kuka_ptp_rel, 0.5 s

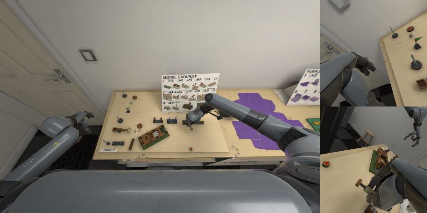R joints 28 58 -52 92 108 -66 -92, 436 -207 92, -4 12 -99, -33 94 12, 8, tips 17 35 123, 25 60 125, 6 59 124, -14 42 56. L joints -36 59 -1 126 20 -48 50, 398 424 183, 0 0 -100, -97 -26 0, 81, tips 17 2 123, 28 -95 125, 6 -96 125, -13 -40 67. Torso joints 871. Base. Head 0 56. Camera 121 0 774, 56 0 -83, 0 -100 0

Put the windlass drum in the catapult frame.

R: PTP_REL {A1 5.14, A2 -12.85, A3 -4.89, A4 -1.01, A5 -4.11, A6 -1.32, A7 3.88}
R: GRIP(0.0)
L: PTP_REL {A1 -0.12, A2 0.03, A3 0.13, A4 0.13, A5 0.04, A6 -0.03, A7 0.00}
L: GRIP(81.8)
